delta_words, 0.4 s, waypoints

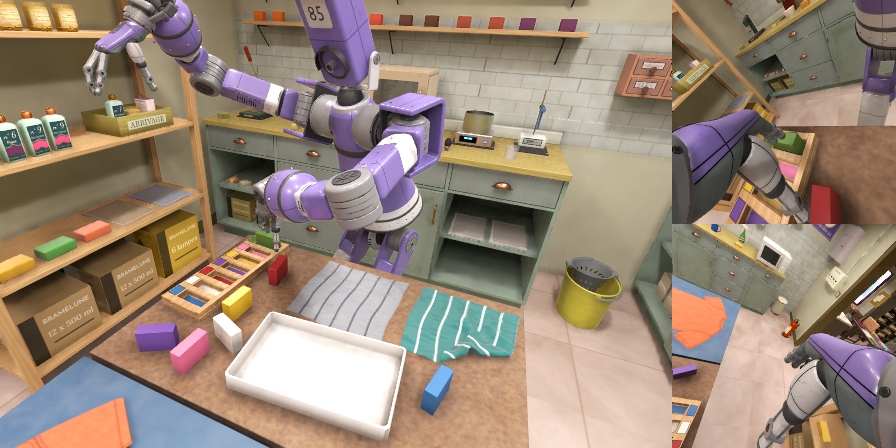R -473 130 878, 0 100 0, -72 0 -69, 96, tips 15 -12 123, 21 106 124, 4 106 125, -13 107 122. L -164 547 939, 0 100 0, 30 0 -95, 96, tips 15 10 124, 24 -104 125, 6 -104 125, -10 -40 66. Base. Camera 1449, 2 46 89, 100 -4 0

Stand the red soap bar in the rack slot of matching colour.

R right 0 L right 19 down 5 near 47 cw 27 tipright 1t500500499i500500500m500500500r500500499 B500500500
